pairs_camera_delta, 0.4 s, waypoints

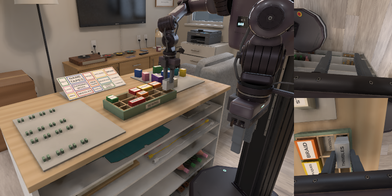R 115 -98 1077, 0 91 42, 68 30 -67, 30. L 230 107 488, 0 91 41, -73 29 -63, 51. Base. Camera 467, 0 -91 -41

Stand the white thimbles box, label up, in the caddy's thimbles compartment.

R: position x=-1 y=+3 z=+1 rotation rx=-0.4 ry=-0.1 rz=+0.2 grip=-3 | L: position x=-1 y=+0 z=+0 | base forward=+0 left=+0 turn_left=+0.0
